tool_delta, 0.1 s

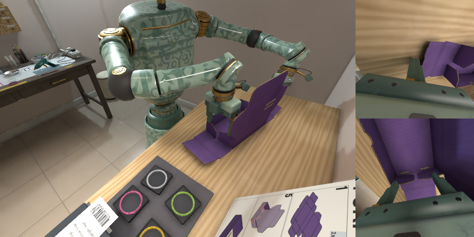R 125 402 443, 1 100 -1, 60 -1 -80, 89. L 423 450 657, -26 94 -20, -76 -33 -56, 0. Base. Camera 475, -4 63 77, 100 7 0

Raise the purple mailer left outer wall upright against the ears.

R499500512501500500501 L499505512499500500500 B500500500
